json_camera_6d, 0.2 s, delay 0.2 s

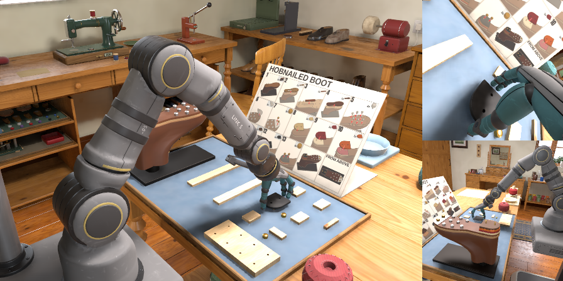R 165 152 1025, 1 90 43, 77 -28 58, 72, tips 13 -3 104, 18 81 105, 3 82 105. Base. Camera 609, -1 -90 -43
{"arm": {"position": [0.165, 0.152, 1.025], "rotation": [-0.642, -0.320, 0.697, 0.767, -0.284, 0.576], "gripper": 0.072, "thumb": [0.013, -0.003, 0.104], "index": [0.018, 0.081, 0.105], "middle": [0.003, 0.082, 0.105]}, "base": [0.000, 0.000, 0.000]}

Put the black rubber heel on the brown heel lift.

{"arm": {"position": [0.165, 0.153, 1.025], "rotation": [-0.642, -0.320, 0.697, 0.767, -0.284, 0.576], "gripper": 0.060, "thumb": [0.013, 0.003, 0.105], "index": [0.018, 0.074, 0.105], "middle": [0.003, 0.075, 0.105]}, "base": [0.000, 0.000, 0.000]}
